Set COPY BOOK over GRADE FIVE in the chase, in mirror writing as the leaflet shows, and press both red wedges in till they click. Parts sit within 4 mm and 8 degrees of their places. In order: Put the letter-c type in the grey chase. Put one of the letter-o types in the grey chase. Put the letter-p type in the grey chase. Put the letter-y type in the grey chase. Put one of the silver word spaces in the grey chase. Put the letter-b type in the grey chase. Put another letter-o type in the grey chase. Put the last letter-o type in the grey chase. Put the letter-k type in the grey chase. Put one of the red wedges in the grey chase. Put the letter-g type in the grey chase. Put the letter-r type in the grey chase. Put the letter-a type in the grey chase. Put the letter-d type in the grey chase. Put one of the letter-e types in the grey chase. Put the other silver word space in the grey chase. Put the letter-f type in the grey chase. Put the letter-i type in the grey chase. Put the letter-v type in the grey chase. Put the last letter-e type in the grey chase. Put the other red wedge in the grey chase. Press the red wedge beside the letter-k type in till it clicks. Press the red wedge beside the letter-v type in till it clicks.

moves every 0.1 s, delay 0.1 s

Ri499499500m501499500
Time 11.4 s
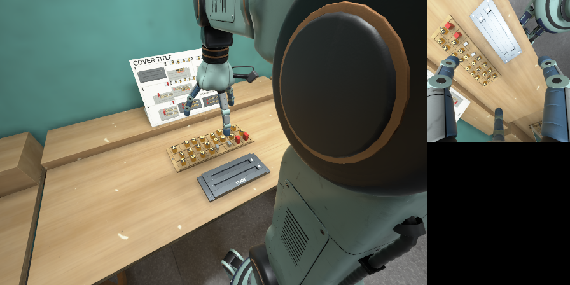C544 R498571355500600499438500422142t500418647i571541647m429541647e521506272

Ri495497501m505497501
Ri480489506m520489506
Ri480489505m520489505
Ri480489504m520489504
Ri480488502m520488502
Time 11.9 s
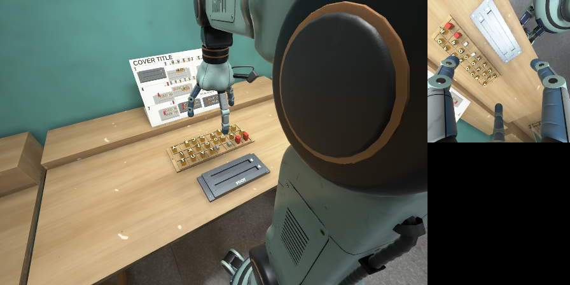C544 R498571355500600499438500422126t500418647i557533651m443533651e521506272

Ri480488500m520488500
Ri482489499m518489499
Ri487492498m513492498
Ri491495497m509495497
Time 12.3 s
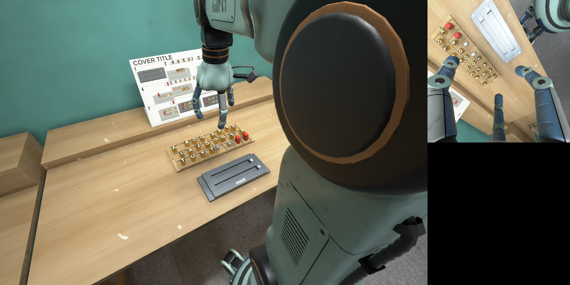C544 R498571355500600499438500422092t500418647i534520652m466520652e521506272

Ri493496497m507496497
Ri494497497m506497497
Ri495497497m505497497
Ri498499498m502499498
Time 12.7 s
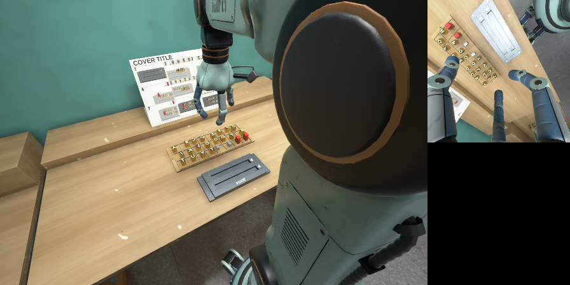C544 R498571355500600499438500422076t500418647i524514649m476514649e521506272

R500500501i498499498m502499498
R499500502
R498500504500501500500
R498501506500503500500
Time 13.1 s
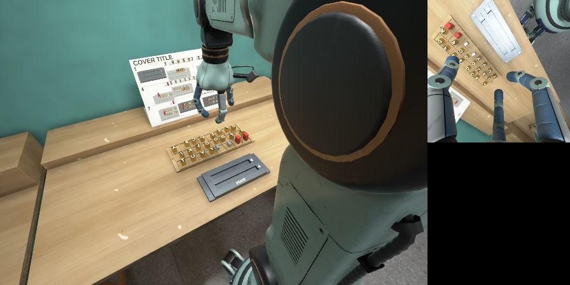C544 R498571356500600499438500422072t500418647i521512646m479512646e521506272

R497501509500507500500
R497501511501512500500
R496503512501515499500
R495503514501518499500
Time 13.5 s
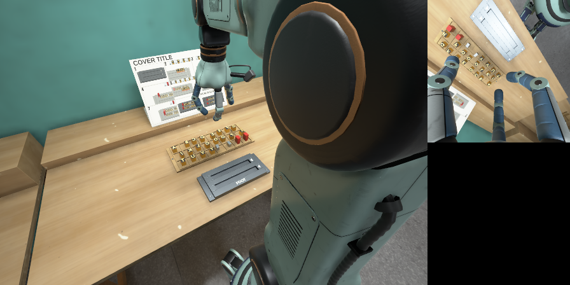C544 R497572359501600500430500429071t500418647i521512646m479512646e520507276

R494504516501520500500
R494506517501521500500
R494507517500522499500
R494507517500524499500
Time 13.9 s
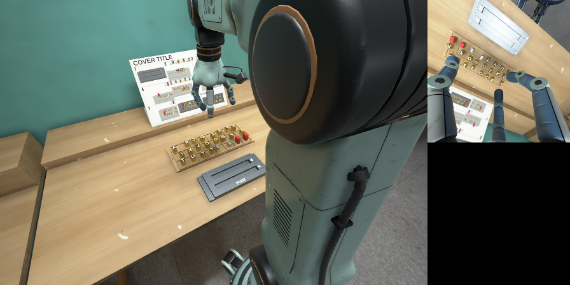C544 R494574367502600500410502456071t500418647i521512646m479512646e518508285

R493508517501525499500
R493509516501526499500
R493509515500527499500
R493510515500528499500
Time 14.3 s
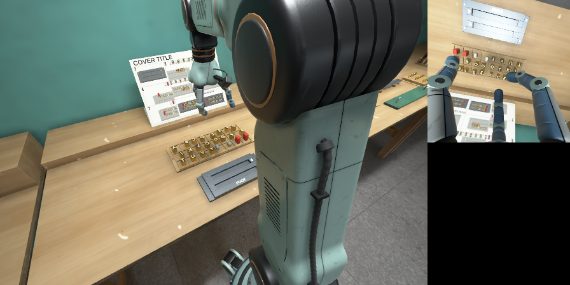C544 R492577374504600499400504493071t500418647i521512646m479512646e515510293

R493511515500528499500
R493512515500529498500
R493513514500530498500
R493514513500531499500
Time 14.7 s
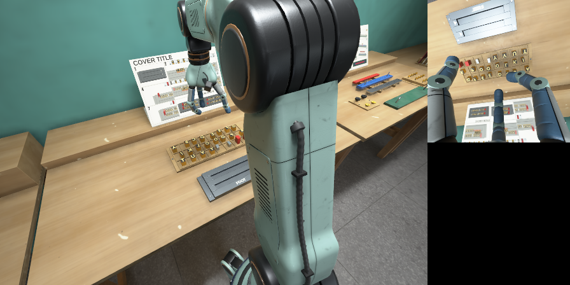C544 R489582380507600497407507535071t500418647i521512646m479512646e512514301

R493514513499530499500
R493515512499531499500
R492516512499531499500
R492516511499531500500
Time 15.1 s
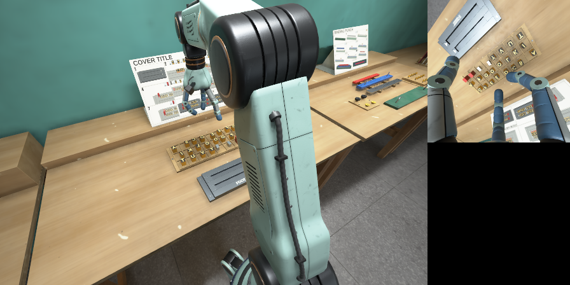C544 R486589386507600493432510573071t500418647i521512646m479512646e510518309

R493517511499531500500
R494518511499530500500
R494519510498530500500
R494519509498530500500
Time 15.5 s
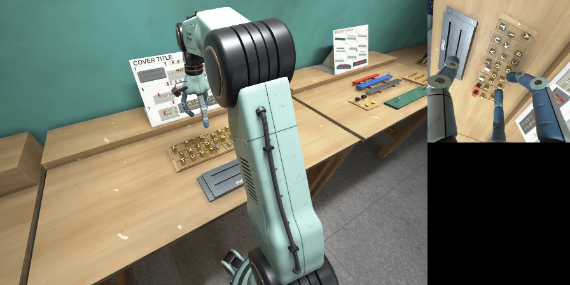C544 R483595390504599489466512593071t500418647i521512646m479512646e508522315

R494519508499529500500
R494519507499528500500
R495520506498528500500
R496520506498526501500
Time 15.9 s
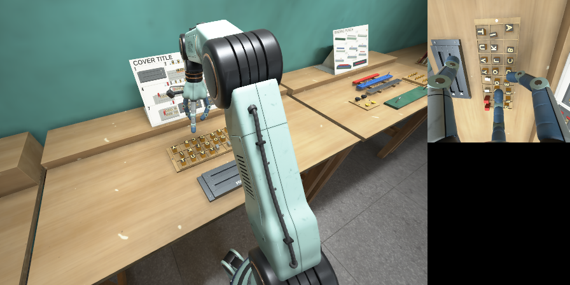C544 R480603393499599486509514599071t500418647i521512646m479512646e507526321

R497521506499525501500
R496521505499524501500
R497520504499523501500
R497520503499522501500
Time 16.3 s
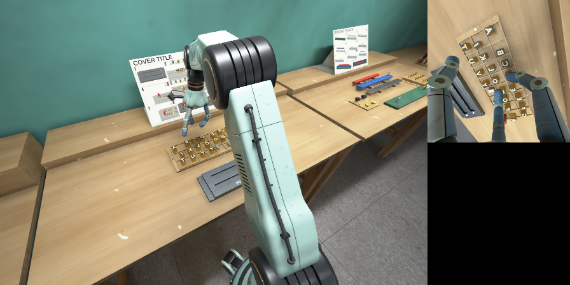C544 R478614396492599485550517585071t500418647i521512646m479512646e507529325

R498518502500520501500
R498515502500518501500
R499513501500517501500
R499511501499515501500
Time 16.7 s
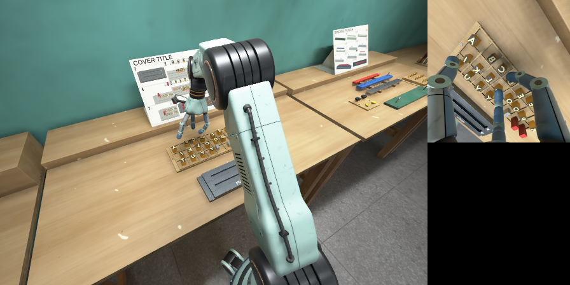C544 R477620397487598487570518569071t500418647i521512646m479512646e507530326

R499508500500510501500
R499506500
R499504499
R499503500
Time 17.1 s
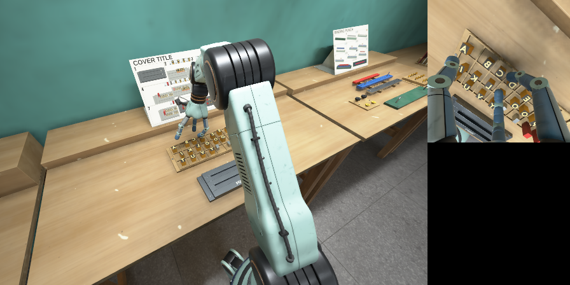C544 R476624397484598489580519557071t500418647i521512646m479512646e507530326

R499502500
hold
hold
R500502500
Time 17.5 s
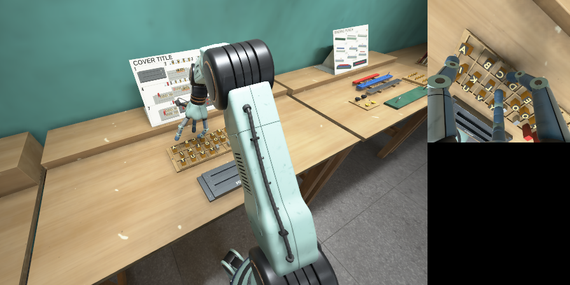C544 R476625397484598489580519558071t500418647i521512646m479512646e507530326

R496511498
R493520497499499499500
R493518497
R496512498500499500500
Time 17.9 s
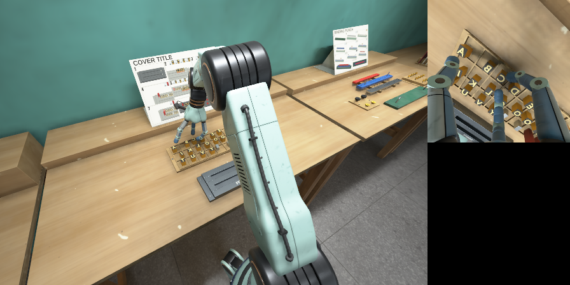C544 R474630396485598489579519558071t500418647i521512646m479512646e506531327

R498507498
R499504498
hold
hold
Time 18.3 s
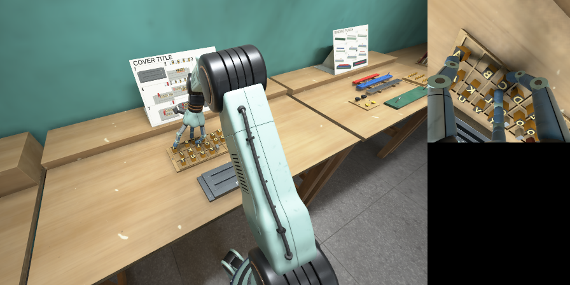C544 R473633395485598488579519559071t500418647i521512646m479512646e505532328

hold
Ri496498501m504498501
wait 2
Ri496498500m504498500
Ri495497499
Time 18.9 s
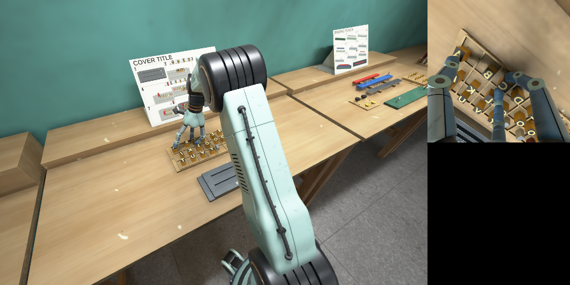C544 R473633395485598488579519559067t500418647i518511647m482510647e505532328

Ri494497499m505497499
Ri493496498m507496498
Ri492497497m508496497
Rm509497496
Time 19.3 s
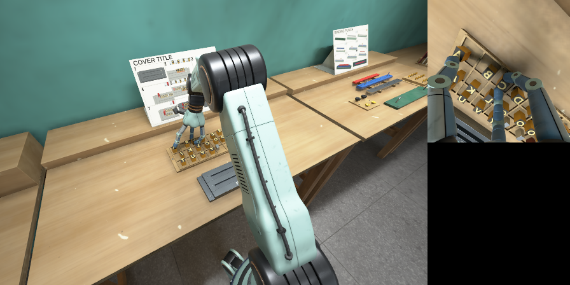C544 R473633395485598488579519559064t500418647i517508648m483508648e505532328

Ri492501497m509499497
Ri492503497m509501497
hold
R500499500
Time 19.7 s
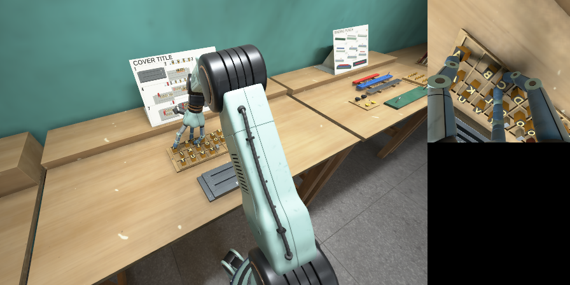C544 R473633395485598488579519559063t500418647i517508647m484508647e505532328

R501492500
R505484498
R517480491502501501500
R529479485
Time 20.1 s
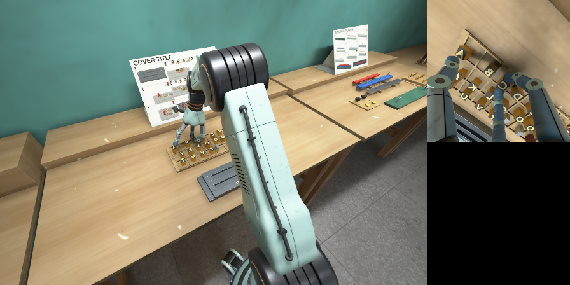C544 R474630395485598488579519559065t500418647i517510647m484510647e506531326

R538483480502501502500
R542489478503501502500
R544492477503501501500
R544494477503501501500
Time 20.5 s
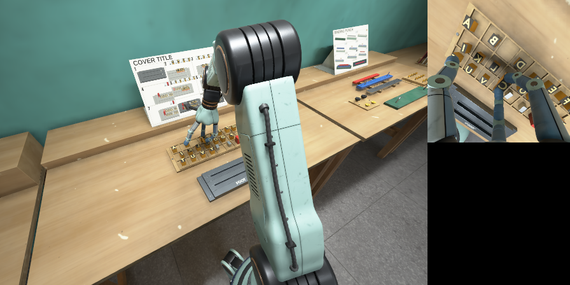C544 R489623387482598493579519558065t500418647i517510647m484510647e513521315

R545497477503501501500
R546499477503501501500
R545500477503501501500
R544501477503500501500
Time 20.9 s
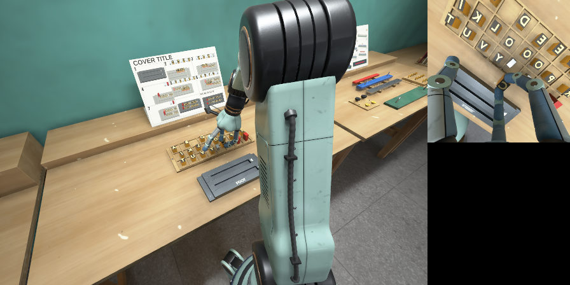C544 R511622376478598499580518558065t500418647i517511647m484510647e520513302

R541502478502500501500
R538504481502501500500
R528506486501501500500
R518507491
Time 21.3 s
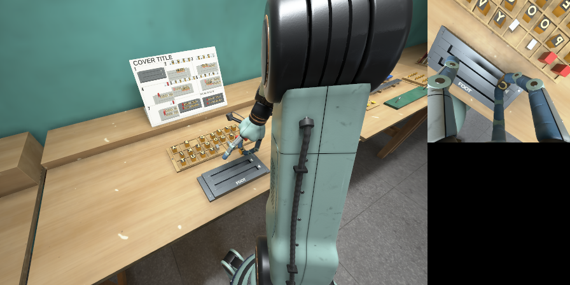C544 R527623367476597503580517558065t500418647i517511647m484510647e523511297

R509505496
R503504499
hold
hold
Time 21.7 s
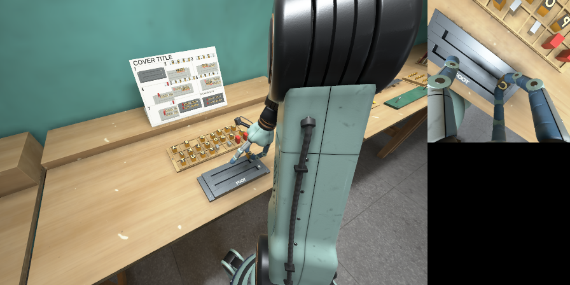C544 R531625365476597503580518558065t500418647i517511647m484510647e524511298

R500500500501500500500
hold
hold
R498506497502498501500
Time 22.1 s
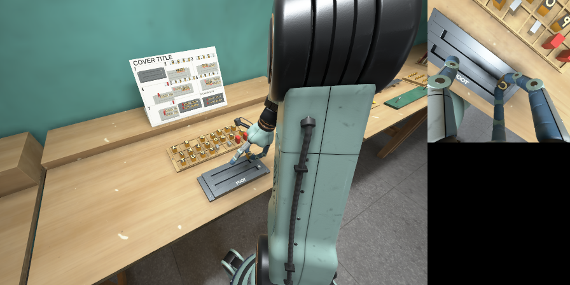C544 R531625365476597504580517558065t500418647i517511647m484510647e524511298

R497512494503496502500
R498511495
R499507498501499501500
R500505500
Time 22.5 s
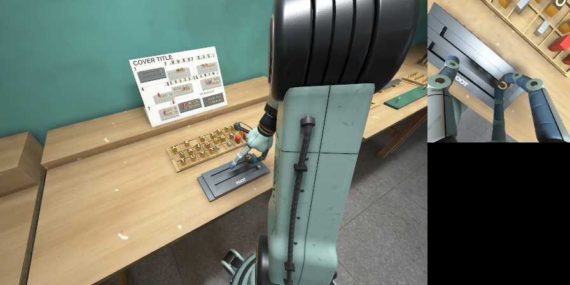C544 R530629364474596506577517561065t500418647i517511647m484510647e524511299

R501503499
R501501498
R501501497499500499500
R501501499496500497500
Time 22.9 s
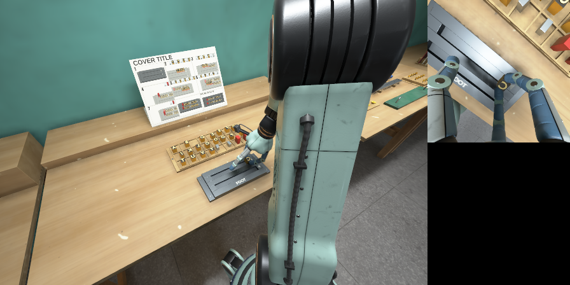C544 R530630363474596506577517561065t500418647i517511647m484510647e524511299

R499502503491500495500
R498504505488500494500
R499504505487500494500
R500503504492500496500
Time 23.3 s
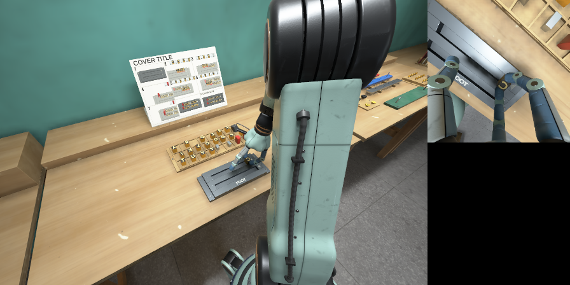C544 R530631364480598495578519559065t500418647i517511648m485510647e524513304

R501503502
hold
hold
hold
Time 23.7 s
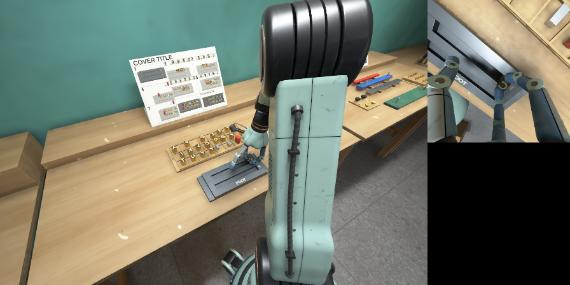C544 R530632364484598488579520558065t500418647i517511647m484510647e524515308

Ri504503500m496502500
Ri504502499
Rm497502499
Ri504502500m497503499
Ri501501501m496503500
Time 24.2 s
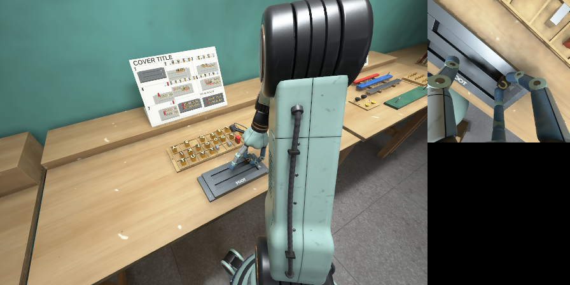C544 R530632364484598488579520558069t500418647i520512646m482511647e524515308

Ri500500501m497502501
Ri498499501m499500501
Ri497499501
Rm501499501
Rm502498501
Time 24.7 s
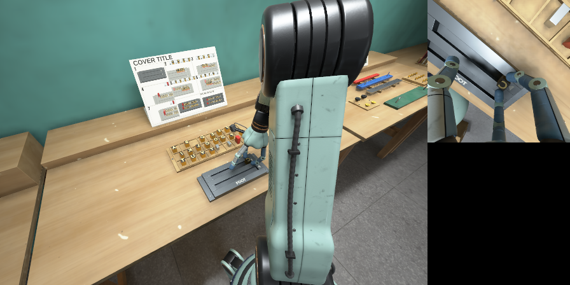C544 R530632365484598488579520558071t500418647i520512647m479513647e524515307

hold
Ri501502500
R499500500i503503500m500500501
R499493501i503503499m498502500
R498483503500499500500i501500500
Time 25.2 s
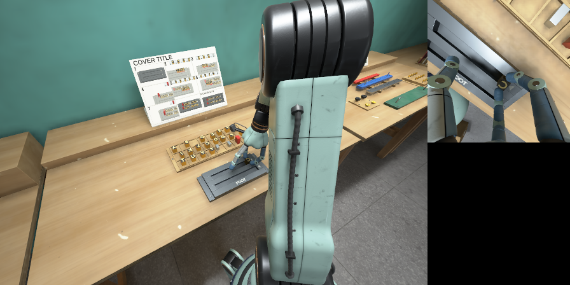C544 R530631365484598488579520558070t500418647i521513648m481511648e524514307

R495472509
R491465516500499500500i500499500m499500499
R485468527500498500500m499500499
R480475536500498500500
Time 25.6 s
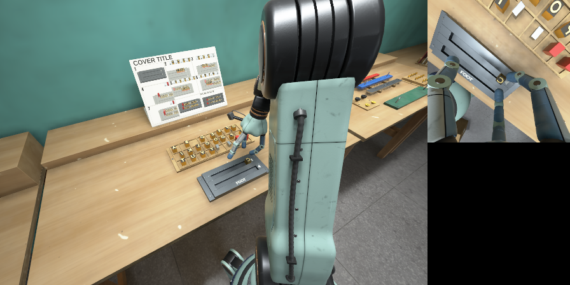C544 R526618372484598488578520560071t500418647i521513647m479512647e523513305

R478485541500498500500i501500499
R476494543500498500500
R476504542500498500500
R476512540500498500500
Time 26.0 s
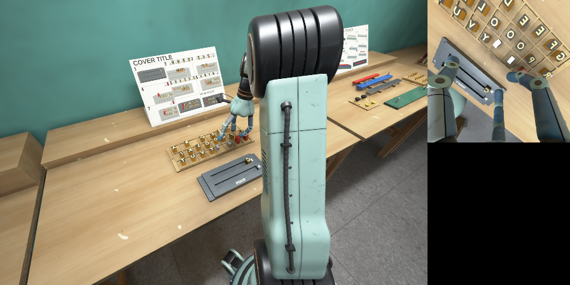C544 R518614388485598487576519562072t500418647i521513647m479512647e522518314

R478521534501498501500
R481528527501498501500
R488526515
R494520505501499500500
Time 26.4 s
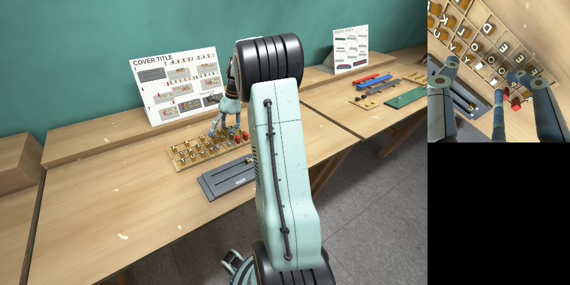C544 R509623401486598486574520564072t500418647i521513646m479512647e520528328

R498513500
R499506499
R500502499
R500501500
